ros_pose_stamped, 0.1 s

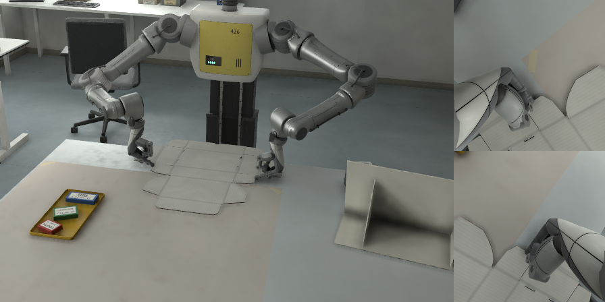R 509 -193 23, 0 74 -67, 0 -67 -74, 0, tips 23 48 87, 17 60 137, 7 47 80, -11 44 71. L 505 204 22, 1 -74 -67, 0 -67 74, 0, tips 22 -48 87, 17 -59 136, 6 -47 80, -11 -43 71. Base. Camera 2270 403 975, -89 -16 -44, -19 98 3
right_pose: {position: {x: 0.5087, y: -0.1926, z: 0.0235}, orientation: {x: -0.915, y: -0.002, z: 0.000, w: 0.403}}
right_gripper: {position: 0.0000}
right_thumb: {thumb_x: 0.0225, thumb_y: 0.0477, thumb_z: 0.0866}
right_index: {index_x: 0.0172, index_y: 0.0597, index_z: 0.1366}
right_middle: {middle_x: 0.0069, middle_y: 0.0471, middle_z: 0.0802}
right_ring: {ring_x: -0.0108, ring_y: 0.0435, ring_z: 0.0712}
left_pose: {position: {x: 0.5051, y: 0.2039, z: 0.0218}, orientation: {x: 0.914, y: 0.004, z: 0.003, w: 0.405}}
left_gripper: {position: 0.0000}
left_thumb: {thumb_x: 0.0225, thumb_y: -0.0477, thumb_z: 0.0870}
left_index: {index_x: 0.0174, index_y: -0.0590, index_z: 0.1365}
left_middle: {middle_x: 0.0063, middle_y: -0.0474, middle_z: 0.0803}
left_ring: {ring_x: -0.0107, ring_y: -0.0433, ring_z: 0.0714}
base: {forward: 0.0000, left: 0.0000, turn_left: 0.000}

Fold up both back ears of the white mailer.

right_pose: {position: {x: 0.5088, y: -0.1867, z: 0.0353}, orientation: {x: -0.906, y: -0.002, z: 0.003, w: 0.422}}
right_thumb: {thumb_x: 0.0224, thumb_y: 0.0479, thumb_z: 0.0866}
right_index: {index_x: 0.0174, index_y: 0.0569, index_z: 0.1359}
right_middle: {middle_x: 0.0069, middle_y: 0.0470, middle_z: 0.0802}
right_ring: {ring_x: -0.0108, ring_y: 0.0436, ring_z: 0.0711}
left_pose: {position: {x: 0.5046, y: 0.1976, z: 0.0343}, orientation: {x: 0.906, y: -0.001, z: 0.003, w: 0.424}}
left_thumb: {thumb_x: 0.0229, thumb_y: -0.0477, thumb_z: 0.0871}
left_index: {index_x: 0.0185, index_y: -0.0493, index_z: 0.1332}
left_middle: {middle_x: 0.0069, middle_y: -0.0473, middle_z: 0.0808}
left_ring: {ring_x: -0.0106, ring_y: -0.0433, ring_z: 0.0713}
base: {forward: -0.0001, left: -0.0001, turn_left: 0.000}
